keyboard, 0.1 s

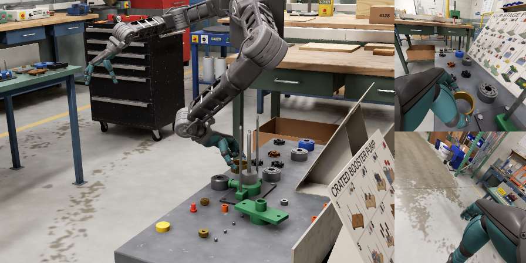R -412 455 2189, 0 100 0, -100 0 -4, 96, tips 15 -12 123, 21 106 124, 4 106 125, -13 107 122. L 120 614 1612, 52 80 -31, -51 0 -86, 33, tips 14 -14 124, 14 -81 125, 6 -44 68, -10 -41 60. Base. Camera 663, -1 30 95, 100 2 0

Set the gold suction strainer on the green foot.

L> a3 r20 s6 x15 middle 0 0 -1
